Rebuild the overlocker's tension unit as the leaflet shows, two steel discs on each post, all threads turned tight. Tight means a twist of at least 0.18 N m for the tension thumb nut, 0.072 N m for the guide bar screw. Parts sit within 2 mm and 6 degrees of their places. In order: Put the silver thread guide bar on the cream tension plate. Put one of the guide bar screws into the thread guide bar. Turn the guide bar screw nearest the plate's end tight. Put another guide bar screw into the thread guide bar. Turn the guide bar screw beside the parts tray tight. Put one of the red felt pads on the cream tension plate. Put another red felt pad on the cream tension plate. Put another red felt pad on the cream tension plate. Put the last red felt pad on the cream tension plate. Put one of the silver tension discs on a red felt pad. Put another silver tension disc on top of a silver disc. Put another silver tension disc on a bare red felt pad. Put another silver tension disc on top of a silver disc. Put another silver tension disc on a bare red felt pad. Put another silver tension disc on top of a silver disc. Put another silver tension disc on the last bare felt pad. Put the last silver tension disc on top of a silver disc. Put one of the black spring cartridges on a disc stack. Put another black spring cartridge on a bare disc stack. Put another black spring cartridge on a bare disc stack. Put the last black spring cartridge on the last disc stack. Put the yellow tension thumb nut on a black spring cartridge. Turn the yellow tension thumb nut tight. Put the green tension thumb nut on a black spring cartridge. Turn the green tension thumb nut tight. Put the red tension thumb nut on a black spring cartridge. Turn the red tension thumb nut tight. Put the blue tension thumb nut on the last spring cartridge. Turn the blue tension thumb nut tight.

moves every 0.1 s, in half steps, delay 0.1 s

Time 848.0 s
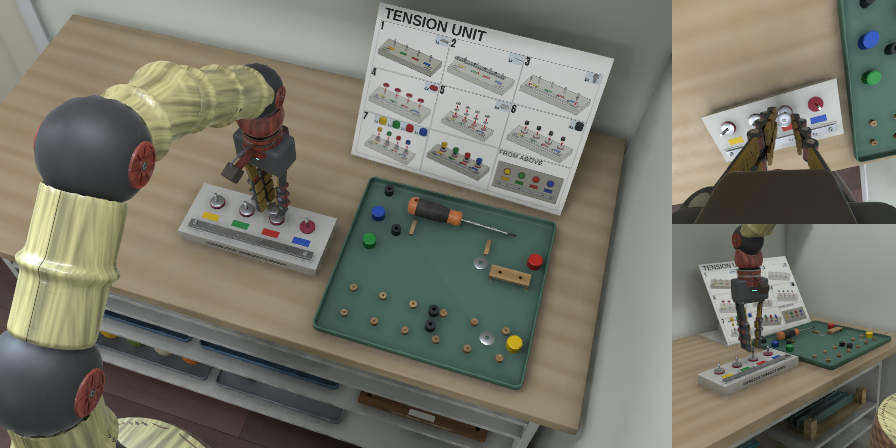C555 R469763449500600500584500446024e441632367

hold
R502498496
R504498494
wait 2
R500496498
hold
R500498498
R502500498
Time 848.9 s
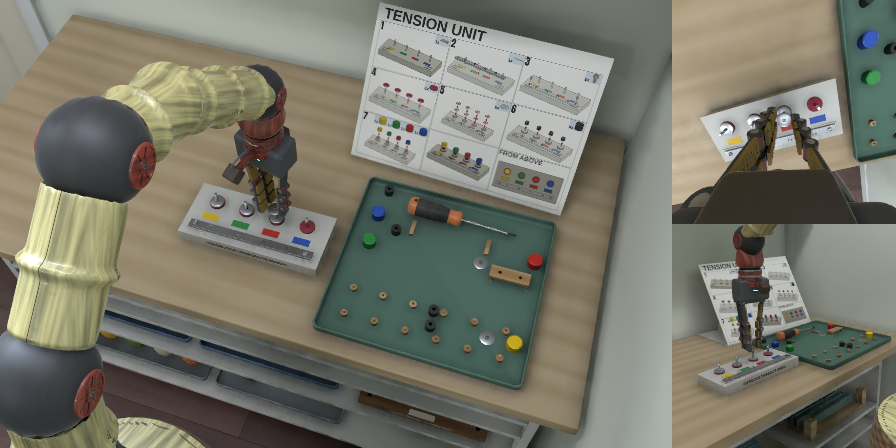C555 R469763448500600500584500446024e441632367

R502504498
R502506498
R500508498
R498508500
R500506498
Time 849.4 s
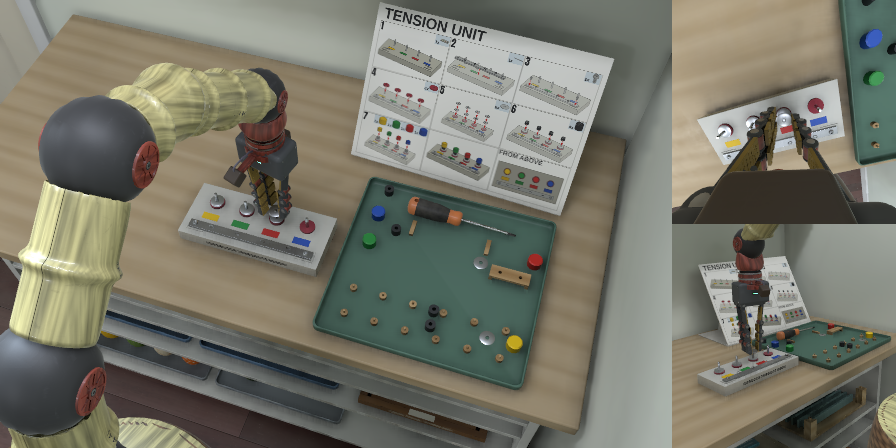C555 R469765449500600500584500446024e441633368

R504502496
hold
R502498498
R500498498
R498498496
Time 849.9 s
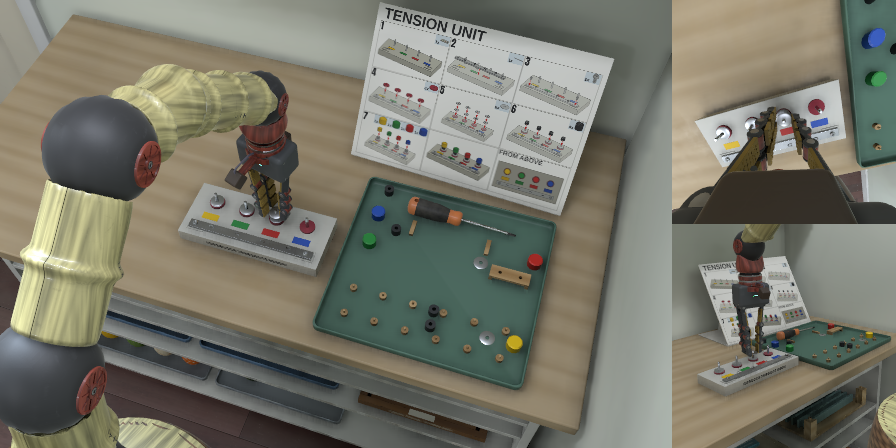C555 R470767449500600500584500446024e441634368

hold
hold
R502500498
R502504498
R500508498
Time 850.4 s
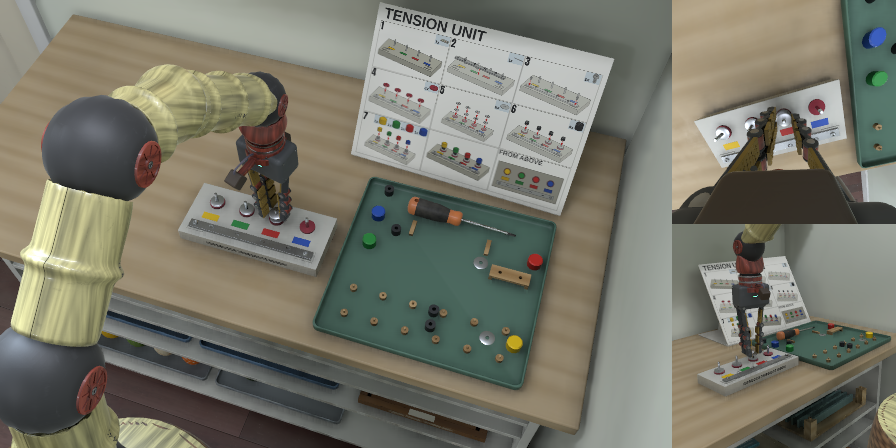C555 R469767449500600500584500446024e441634369

R500508496
R500506496
R500504498
hold
hold
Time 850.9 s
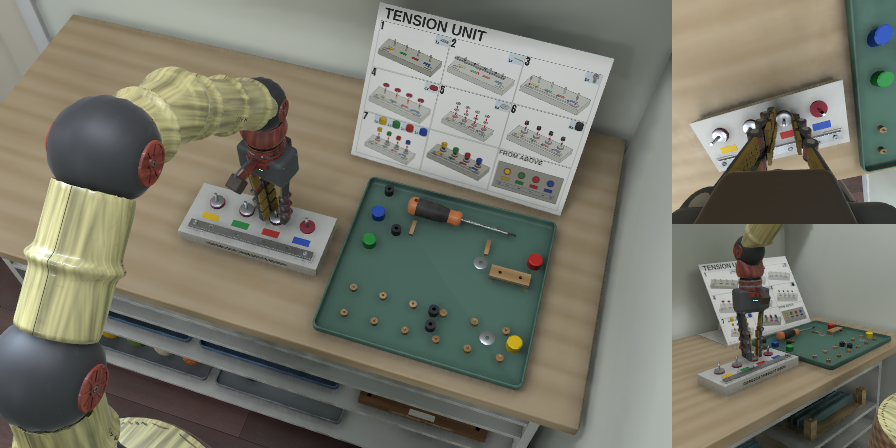C555 R469770449500600500584500446024e442635370

hold
hold
R502498496500500500508
hold
hold
hold
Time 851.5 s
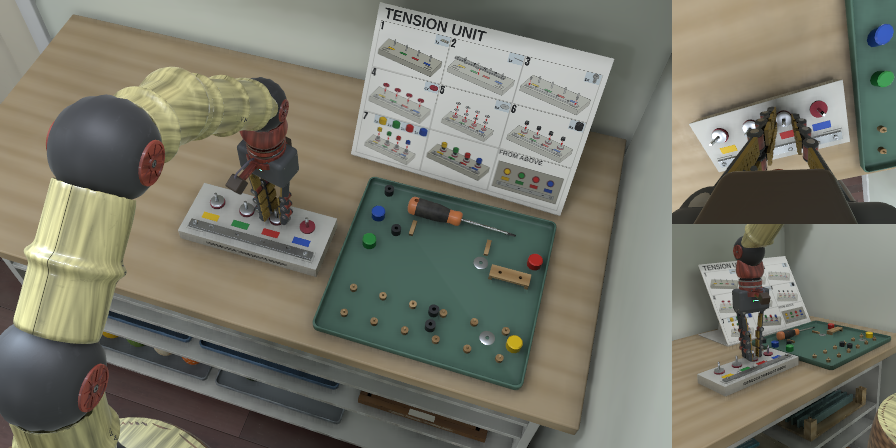C555 R469770449500600500584500446024e442635370

R500496498
hold
hold
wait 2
R500496498500500500503
R500488498
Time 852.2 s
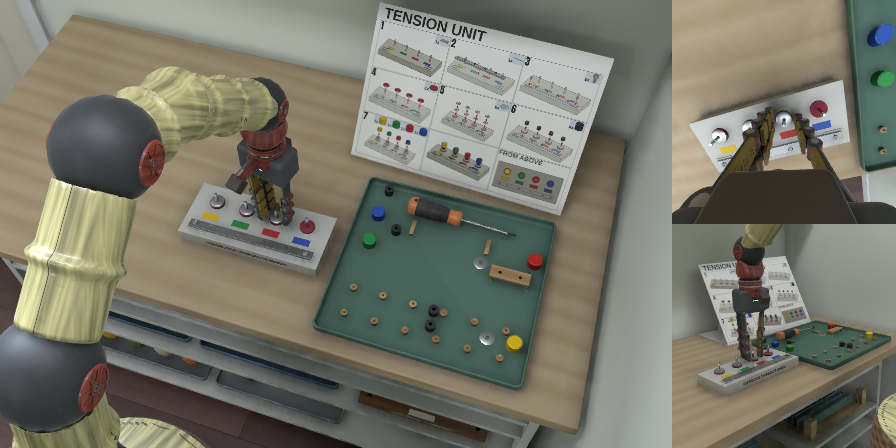C555 R469770449500600500584500446032e442635370

R500470498
R509454491500496500500
R530452476500484500500
R555464462500474500500
R577482450500468500500
